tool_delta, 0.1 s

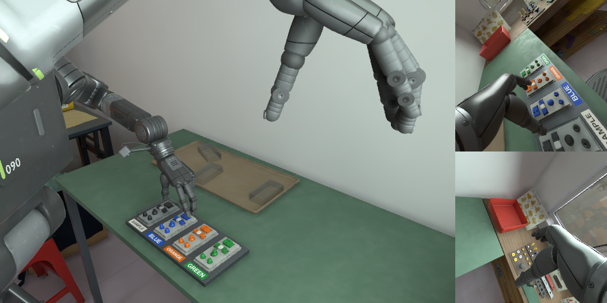R 100 126 332, -1 100 -1, 99 0 -14, 96, tips 15 -12 123, 21 106 124, 4 106 125, -13 107 122, -28 104 102. L -160 579 834, 1 100 -3, -71 3 70, 96, tips 15 11 123, 23 -104 125, 6 -99 126, -10 -40 66, -21 -39 60. Base. Camera 661, -1 45 89, 100 3 0

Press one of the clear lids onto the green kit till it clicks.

R500500500500500500500 Lt500501500i500498500m501492499r500500500l500500500 B500500500
